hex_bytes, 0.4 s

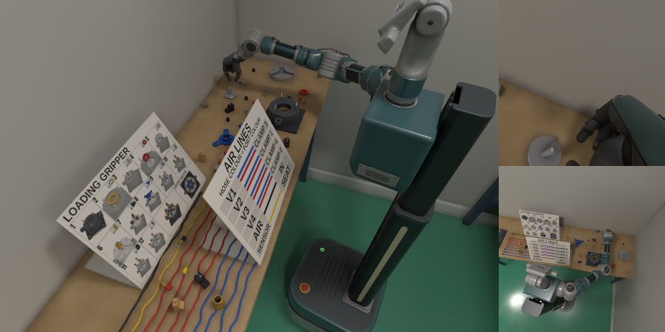R -77 795 1277, 0 100 1, -82 -1 57, 13, tips 16 27 123, 16 67 125, 6 43 73, -10 40 65, -21 39 59. Base. Camera 884, 0 73 68, 100 0 0

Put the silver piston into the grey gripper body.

89D81E8AC800800800CEE8008008008008008008017FF80E8017FE80F800800800800800800
